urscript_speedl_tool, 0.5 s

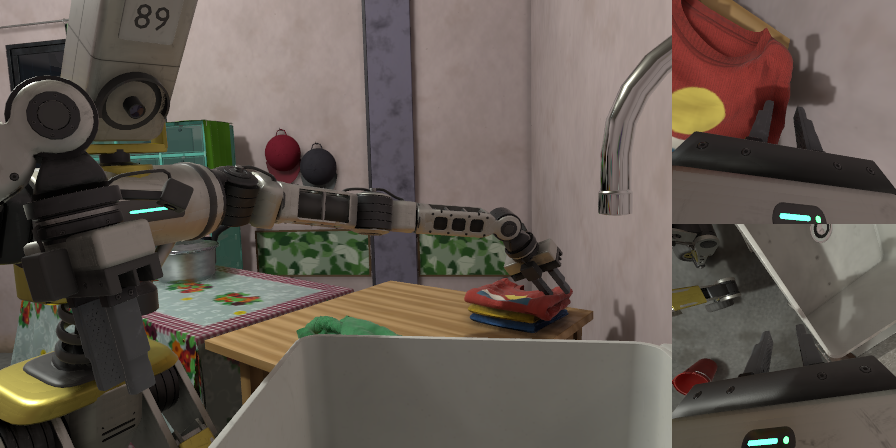R -183 168 429, 17 98 0, 81 -14 -58, 34. L 479 318 1191, 62 77 18, 68 -41 -61, 30. Base. Camera 400, -1 12 99, 100 5 0

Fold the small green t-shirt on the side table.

speedl(in_tool([0.000, 0.000, 0.000, 0.00, 0.00, 0.00]), a=5) # right
rq_move(176) # right
speedl(in_tool([0.044, 0.027, -0.083, 0.05, 0.00, 0.03]), a=5) # left
rq_move(186) # left
set_base([0.000, 0.000, 0.000])
